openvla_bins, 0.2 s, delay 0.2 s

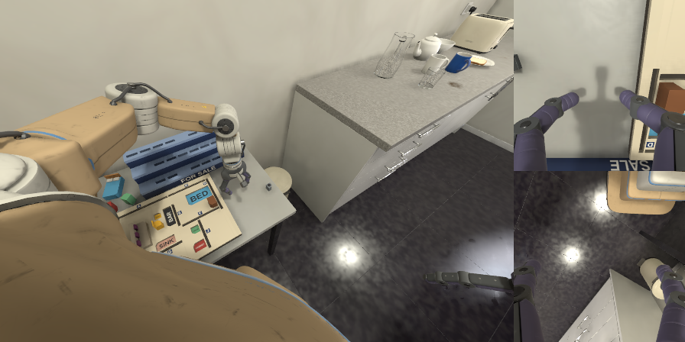R 392 227 309, 0 62 78, -88 -37 30, 126, tips 0 -74 146, 0 74 147. L -78 68 697, 1 62 78, -84 43 -33, 45, tips 0 31 146, 0 -31 146. Base. Head 29 52. Camera 663, 0 -62 -79

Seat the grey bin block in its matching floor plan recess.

128 128 128 128 128 128 255 128 128 128 128 128 128 163 121 139 128 126 127 91 128 128 128 128 128 128 128 128 128 128 128
